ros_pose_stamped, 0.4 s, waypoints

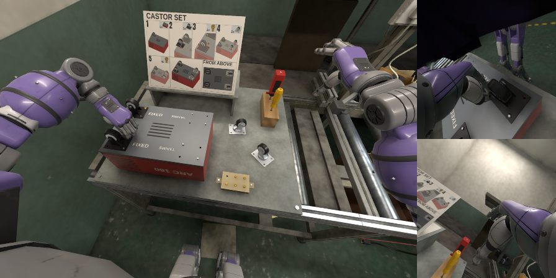R 549 -239 373, 70 12 -71, 70 13 71, 96, tips 15 -12 123, 21 106 124, 4 106 125, -13 107 122. L 383 356 176, -1 0 -100, 36 93 0, 2, tips 15 -38 124, 21 -56 125, 4 -56 126, -12 -51 122. Base. Head 9 55. Camera 90 11 632, 57 9 -82, 15 -99 0
right_pose: {position: {x: 0.5493, y: -0.2392, z: 0.3727}, orientation: {x: 0.592, y: 0.709, z: 0.292, w: 0.247}}
right_gripper: {position: 0.0960}
right_thumb: {thumb_x: 0.0150, thumb_y: -0.0120, thumb_z: 0.1231}
right_index: {index_x: 0.0211, index_y: 0.1057, index_z: 0.1242}
right_middle: {middle_x: 0.0040, middle_y: 0.1064, middle_z: 0.1253}
right_ring: {ring_x: -0.0125, ring_y: 0.1067, ring_z: 0.1216}
left_pose: {position: {x: 0.3834, y: 0.3564, z: 0.1757}, orientation: {x: -0.183, y: -0.983, z: 0.000, w: 0.004}}
left_gripper: {position: 0.0024}
left_thumb: {thumb_x: 0.0151, thumb_y: -0.0385, thumb_z: 0.1243}
left_index: {index_x: 0.0212, index_y: -0.0562, index_z: 0.1251}
left_middle: {middle_x: 0.0037, middle_y: -0.0556, middle_z: 0.1257}
left_ring: {ring_x: -0.0121, ring_y: -0.0506, ring_z: 0.1219}
base: {forward: 0.0000, left: 0.0000, turn_left: 0.000}
head: {pan: 0.153, tilt: 0.959}

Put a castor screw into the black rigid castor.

right_thumb: {thumb_x: 0.0149, thumb_y: -0.0120, thumb_z: 0.1231}
right_ring: {ring_x: -0.0126, ring_y: 0.1067, ring_z: 0.1216}
left_pose: {position: {x: 0.3833, y: 0.3564, z: 0.1722}, orientation: {x: -0.183, y: -0.983, z: 0.000, w: 0.005}}
left_gripper: {position: 0.0000}
left_thumb: {thumb_x: 0.0146, thumb_y: -0.0430, thumb_z: 0.1236}
left_index: {index_x: 0.0209, index_y: -0.0540, index_z: 0.1244}
left_middle: {middle_x: 0.0040, middle_y: -0.0530, middle_z: 0.1247}
left_ring: {ring_x: -0.0121, ring_y: -0.0514, ring_z: 0.1219}
